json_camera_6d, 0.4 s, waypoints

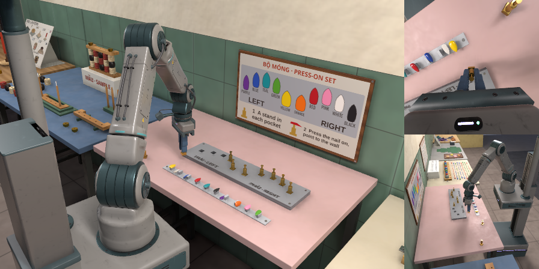R -72 51 1451, -1 89 45, -42 -41 81, 12. Base. Camera 1581, 1 -89 -45
{"arm": {"position": [-0.072, 0.051, 1.451], "rotation": [-0.908, 0.182, -0.378, -0.420, -0.408, 0.811], "gripper": 0.012}, "base": [0.000, 0.000, 0.000]}

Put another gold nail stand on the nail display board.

{"arm": {"position": [0.042, 0.038, 1.462], "rotation": [-0.759, 0.293, -0.582, -0.652, -0.344, 0.676], "gripper": 0.000}, "base": [0.000, 0.000, 0.000]}
